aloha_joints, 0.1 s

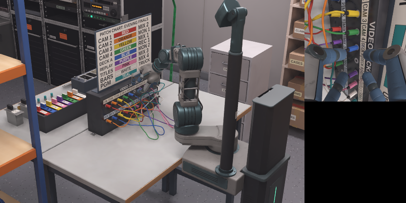R joints -37 77 -12 126 -31 28 26, 582 -23 1078, 67 3 -74, 56 -68 48, 49, tips 0 -35 158, 33 0 158, 0 33 158, -33 0 158. Torso joints 577. Base. Camera -863 1605 2016, 58 -69 -43, -77 -64 0
[-0.640, 1.337, -0.204, 2.198, -0.540, 0.496, 0.456, 0.31, 0.000, -0.035, 0.158, 0.033, 0.000, 0.158, 0.000, 0.033, 0.158, -0.033, 0.000, 0.158, 0.577, 0.000, 0.000, 0.000]

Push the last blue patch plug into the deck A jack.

[-0.548, 1.372, -0.258, 2.078, -0.662, 0.769, 0.517, 0.42, 0.000, -0.043, 0.157, 0.044, 0.000, 0.158, 0.000, 0.043, 0.158, -0.043, 0.000, 0.157, 0.577, 0.000, 0.000, 0.000]
